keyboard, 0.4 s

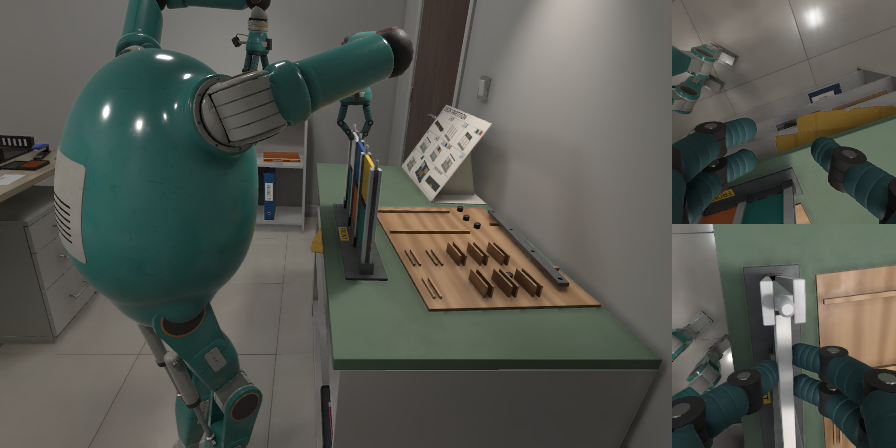R 71 233 1183, 8 100 1, 99 -8 7, 5, tips 0 -11 145, 12 11 146, -12 11 147. L -229 124 1303, -1 100 1, 33 0 94, 35, tips 0 27 145, 12 -26 147, -12 -26 147. Base. Camera 482, 3 40 92, 100 -6 0

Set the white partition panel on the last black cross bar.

R> d7 r25 s3 z13 thumb 0 -8 1 index 0 7 0 middle 0 7 0
